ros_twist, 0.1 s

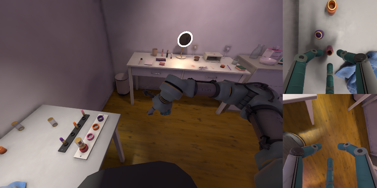R 490 -141 150, 39 7 -92, 43 -90 11, 49, tips 0 -33 146, 28 16 146, -28 17 146. L 310 675 74, 3 -3 -100, 47 -88 4, 43, tips 0 29 147, 25 -15 147, -26 -15 147. Base. Camera 109 -9 586, 77 -10 -63, -13 -99 0

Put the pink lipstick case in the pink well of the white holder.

right_twist: {linear: {x: 0.000, y: 0.000, z: 0.000}, angular: {x: 0.00, y: 0.00, z: 0.00}}
right_gripper: {position: 0.049}
right_thumb: {thumb_x: 0.000, thumb_y: 0.000, thumb_z: 0.000}
right_index: {index_x: 0.000, index_y: 0.000, index_z: 0.000}
right_middle: {middle_x: 0.000, middle_y: 0.000, middle_z: 0.000}
left_twist: {linear: {x: 0.000, y: -0.001, z: -0.010}, angular: {x: 0.03, y: 0.05, z: 0.11}}
left_gripper: {position: 0.042}
left_thumb: {thumb_x: 0.000, thumb_y: 0.000, thumb_z: 0.000}
left_index: {index_x: 0.000, index_y: 0.000, index_z: 0.000}
left_middle: {middle_x: 0.000, middle_y: 0.000, middle_z: 0.000}
cmd_vel: {linear: {x: 0.000, y: 0.000}, angular: {z: 0.00}}
